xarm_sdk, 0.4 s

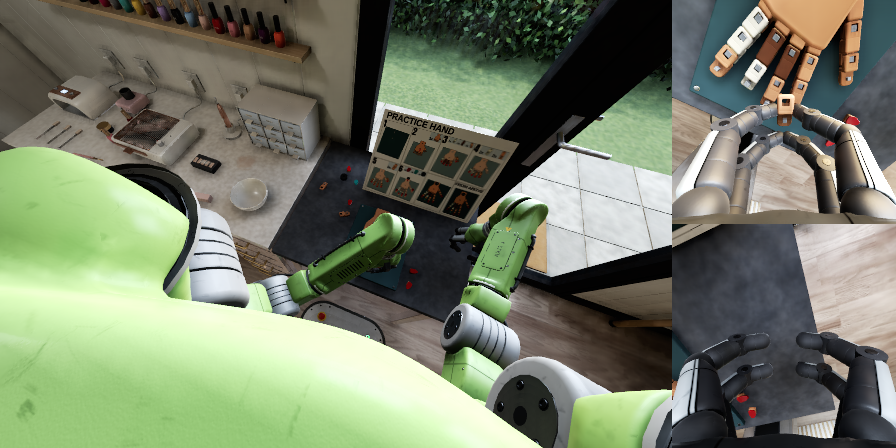R 483 -276 59, 0 0 -100, -29 -96 0, 25, tips 18 -21 130, 18 20 130, -18 20 131, -18 -20 130. L 328 -24 68, 4 -4 -100, 50 -86 6, 12, tips 18 15 146, 18 -13 146, -18 -6 145, -18 4 145. Base. Camera 90 23 762, 41 17 -90, 38 -93 0
right.set_servo_cartesian([482.8, -275.8, 59.0, 179.8, -0.1, -17.1])
right.set_gripper_position(168)
right.move_thumb(18.5, -20.8, 130.5)
right.move_index(18.4, 20.1, 130.3)
right.move_middle(-18.4, 20.4, 130.7)
right.move_ring(-18.4, -20.1, 130.0)
left.set_servo_cartesian([327.6, -24.3, 67.9, 176.6, -0.9, 30.3])
left.set_gripper_position(78)
left.move_thumb(18.1, 14.6, 145.8)
left.move_index(18.4, -13.0, 145.9)
left.move_middle(-18.4, -5.6, 145.2)
left.move_ring(-18.4, 4.2, 145.2)
base.move(0.0, 0.0, 0.0)

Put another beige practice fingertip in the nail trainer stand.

right.set_servo_cartesian([483.1, -275.6, 58.9, 179.8, -0.2, -17.1])
right.set_gripper_position(165)
right.move_index(18.4, 20.2, 130.2)
right.move_middle(-18.4, 20.5, 130.1)
right.move_ring(-18.4, -20.4, 130.2)
left.set_servo_cartesian([306.6, -40.2, 48.6, 176.0, -0.1, 13.5])
left.set_gripper_position(3)
left.move_thumb(18.2, -7.0, 135.0)
left.move_index(18.4, 17.3, 129.2)
left.move_middle(-18.4, 22.7, 127.8)
left.move_ring(-18.4, -23.0, 126.9)
base.move(-0.2, 0.0, 0.0)
